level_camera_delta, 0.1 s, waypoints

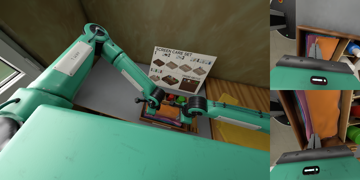R 280 592 160, -1 100 0, 26 0 97, 2. L 101 593 208, 0 100 -1, 27 1 96, 2. Base. Head 12 57. Camera 656, 0 84 54, 100 0 0

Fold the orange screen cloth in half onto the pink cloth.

R498509487499500500499 L497508488500500500499 B500500500 E496498
